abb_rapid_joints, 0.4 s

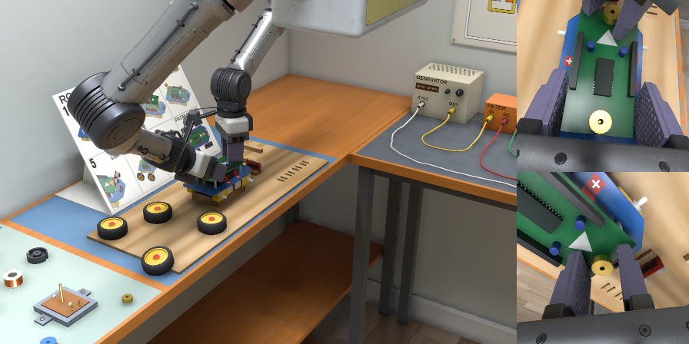R joints 57 22 -116 98 49 -62 -141, 339 -70 946, 1 0 -100, 82 -57 1, 28. L joints 38 32 -97 87 -65 16 -83, 340 23 941, -1 -82 -58, -100 2 0, 63. Torso joints 639. Base. Camera -602 1199 1672, 51 -74 -44, -83 -56 -1
T_ROB_R: MoveAbsJ [57.0,21.9,-115.6,98.0,48.8,-62.1,-141.0], vmax, fine, tool0;
T_ROB_R: g_MoveTo 28.4;
T_ROB_L: MoveAbsJ [38.2,32.5,-97.1,87.0,-65.4,16.0,-83.4], vmax, fine, tool0;
T_ROB_L: g_MoveTo 63.1;
Set_torso [638.6];
Set_base [0.0,0.0,0.0];

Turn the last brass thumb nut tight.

T_ROB_R: MoveAbsJ [57.1,21.9,-115.7,98.0,48.9,-62.1,-141.5], vmax, fine, tool0;
T_ROB_R: g_MoveTo 0.4;
T_ROB_L: MoveAbsJ [38.1,32.5,-97.1,87.0,-65.4,15.9,-83.4], vmax, fine, tool0;
T_ROB_L: g_MoveTo 48.4;
